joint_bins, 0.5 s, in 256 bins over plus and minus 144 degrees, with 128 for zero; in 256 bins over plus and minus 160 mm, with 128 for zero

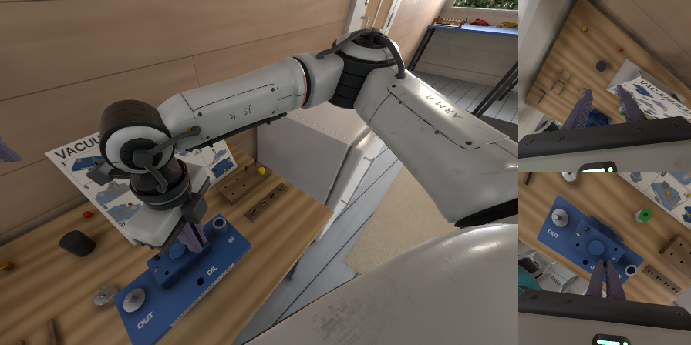R joints 100 12 -94 108 -81 85 47, 344 11 936, -1 0 -100, 75 -66 0, 7. L joints 116 38 -99 70 -73 103 -83, 539 282 1088, 0 0 -100, 91 -41 0, 54. Torso joints 341. Base. Camera 143 -34 1311, 63 -29 -72, -42 -91 0

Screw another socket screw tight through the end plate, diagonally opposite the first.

130 128 126 128 129 126 181 1 128 128 128 128 128 128 128 109 128 128 128 128
